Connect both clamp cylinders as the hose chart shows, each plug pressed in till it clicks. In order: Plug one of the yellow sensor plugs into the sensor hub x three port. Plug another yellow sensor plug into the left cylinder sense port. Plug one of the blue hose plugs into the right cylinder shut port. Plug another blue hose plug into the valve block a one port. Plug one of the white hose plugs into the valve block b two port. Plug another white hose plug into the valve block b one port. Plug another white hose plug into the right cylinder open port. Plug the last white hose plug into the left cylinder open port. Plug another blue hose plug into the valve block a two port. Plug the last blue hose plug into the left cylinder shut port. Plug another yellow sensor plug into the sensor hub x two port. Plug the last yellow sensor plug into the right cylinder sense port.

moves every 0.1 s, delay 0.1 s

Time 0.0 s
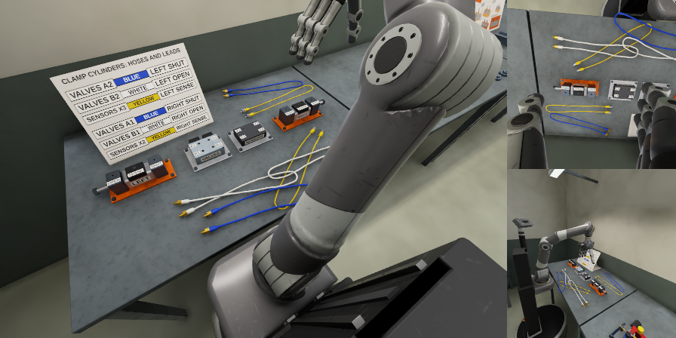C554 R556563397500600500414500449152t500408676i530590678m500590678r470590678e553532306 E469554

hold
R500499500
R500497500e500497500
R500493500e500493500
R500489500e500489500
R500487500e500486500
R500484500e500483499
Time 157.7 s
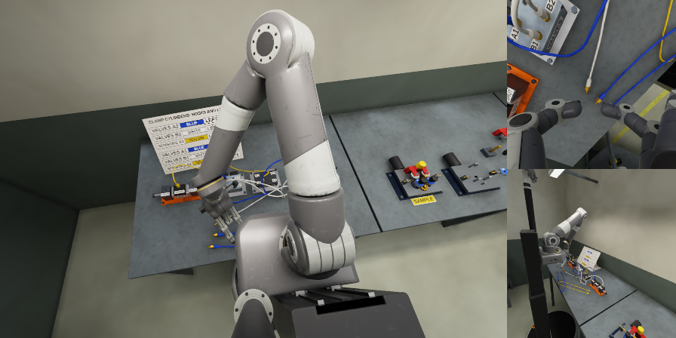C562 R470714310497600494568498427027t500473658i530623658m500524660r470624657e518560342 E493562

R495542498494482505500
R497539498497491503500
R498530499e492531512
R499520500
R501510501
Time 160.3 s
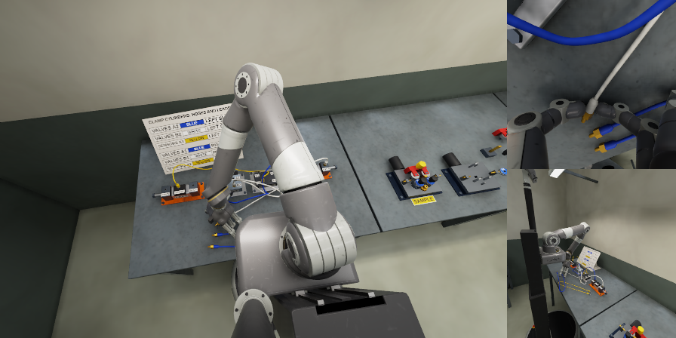C562 R467745308494599486585498447013t500479658i530623658m500516660r470624657e509593356 E493562

Rt500507496i500496503m500486492r500493506
Rt500511494i500493506m500482489r500493506
Ri500491507m500486492r500492506
Rt500512494i500490507m500485492r500492506
Rt500512495i500490507r500492506
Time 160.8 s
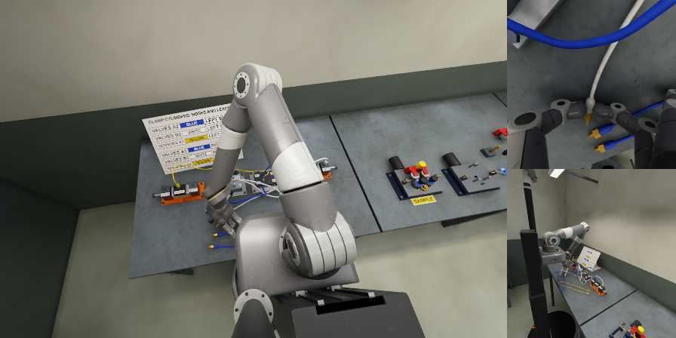C562 R468746308495599485585497447007t500481656i530620662m500511657r470616664e508593355 E493562

Ri500492506m500484492r500492505
Rt500512494m500482491r500492505
Rt500512494i500492506r500492505
Rr500492505
hold
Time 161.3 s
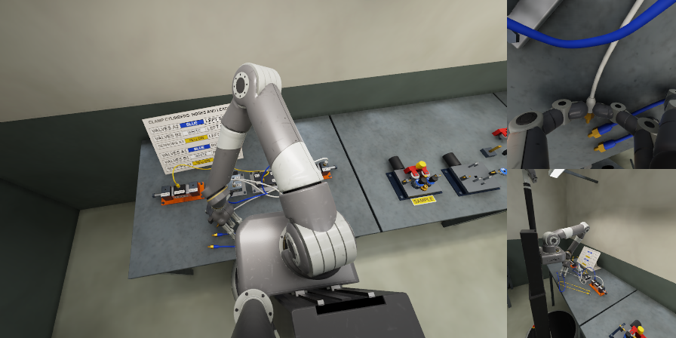C562 R468745308495599485585496447006t500483657i530618663m500512659r470606671e508593355 E493562

R497496502r500495503
R496485502
R487476500501505502500t500512493i500492505r500498501e507482497
R474470498500513501500t500509495i500492505m500486493r500499500e506483496
R464474498499520501500i500492505m500485492r500499500
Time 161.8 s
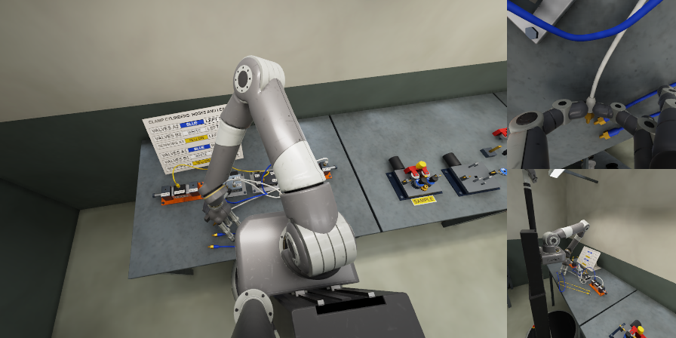C562 R464738308493599486582498442006t500483657i530609669m500512659r470601674e509588354 E493562

R459484499499526502500t500511494i500492505m500483491r500498501
R456493499498529503500t500512493i500494503m500482489r500497501
R452496499498528504500r500497501
R448498499498523504500t500514493i500497501m500481489e486520501
R444499499498515503500i500497501r500497501e479521497
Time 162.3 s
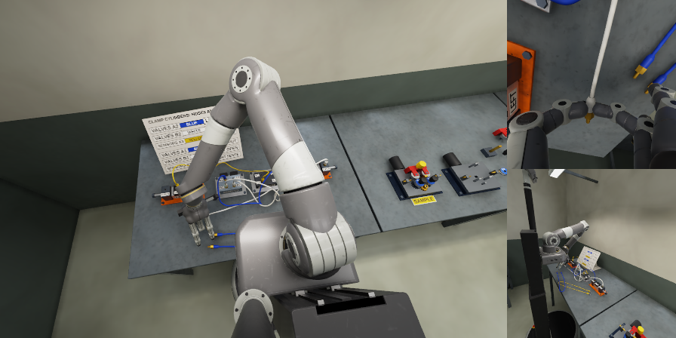C562 R439731308482598489544498410006t500483657i530599674m500512659r470597675e506589353 E493562

R446500499499507502500i500496502e476517494
R453500498500502502500
R464500498t500512493i500497501m500482490
R475500499t500510494m500484492
R485500500t500507496i500498501m500489495r500498501
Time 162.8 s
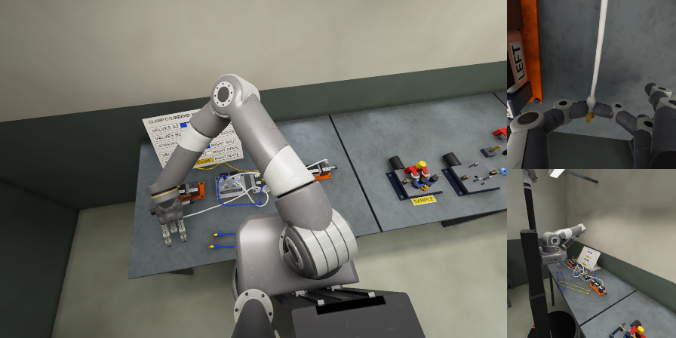C562 R414731307479597490535498406005t500483658i530594677m500512660r470595676e495598350 E493562

Rt500506496m500490495
Rm500490495r500499500
Ri500501499r500501500
R500500500
hold
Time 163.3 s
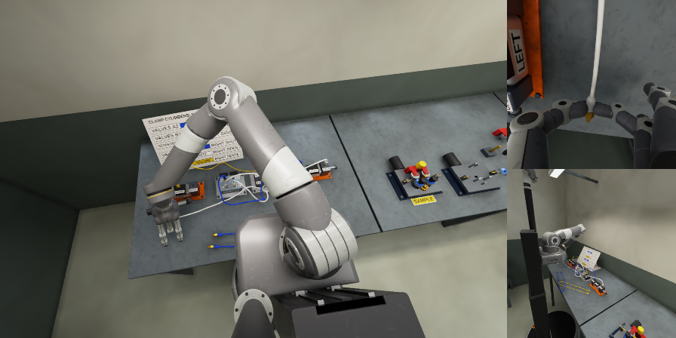C562 R412731307478597490535498406006t500483658i530593677m500512660r470593677e492599349 E493562

hold
hold
hold
hold
hold
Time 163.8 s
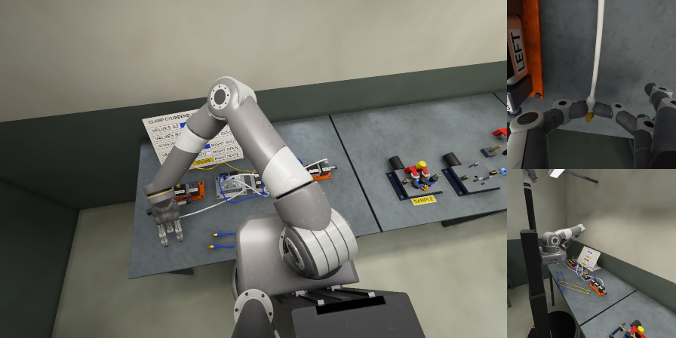C562 R412731307478597490535498406006t500483658i530594676m500512660r470595677e492599349 E493562

hold
R500500500
R497502499
R493505497
R488508494501501499500
R483510492501502498500
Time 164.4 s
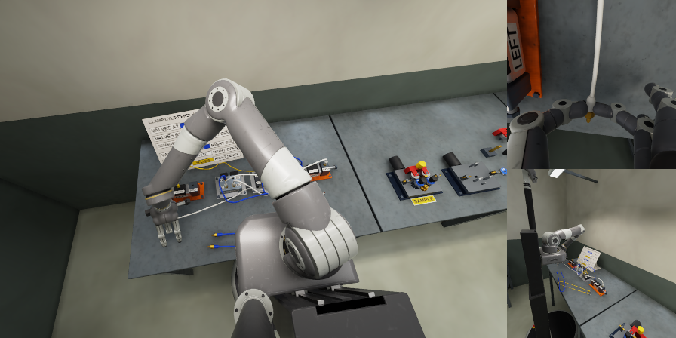C562 R409733306479597490535498406006t500483658i530594676m500512660r470594677e491600349 E493562

R480510491501503497500t500507496m500489495
R480508491501503496500m500490495e479514487
R480506491501502497500t500508495m500488494
R480505491501501498500t500509494m500486492
R481504492501501499500t500511493m500484491
